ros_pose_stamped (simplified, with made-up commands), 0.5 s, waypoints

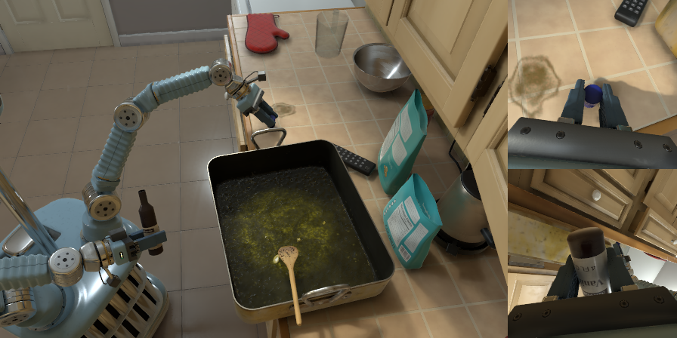R 445 58 925, 54 82 -19, -76 37 -54, 40. L 544 575 939, 73 10 -67, 14 -99 0, 25. Camera 902 -344 1820, -27 60 -75, 91 42 0
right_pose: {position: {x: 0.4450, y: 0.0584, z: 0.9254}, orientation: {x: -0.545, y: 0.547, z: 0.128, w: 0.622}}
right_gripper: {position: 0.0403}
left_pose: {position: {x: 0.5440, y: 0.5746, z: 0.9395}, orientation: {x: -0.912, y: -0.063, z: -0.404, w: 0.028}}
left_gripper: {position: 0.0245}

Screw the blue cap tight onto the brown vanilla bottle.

right_pose: {position: {x: 0.4448, y: 0.0577, z: 0.9257}, orientation: {x: -0.545, y: 0.548, z: 0.132, w: 0.621}}
right_gripper: {position: 0.0310}
left_pose: {position: {x: 0.5202, y: 0.5277, z: 0.9766}, orientation: {x: -0.900, y: -0.020, z: -0.436, w: -0.003}}
left_gripper: {position: 0.0000}
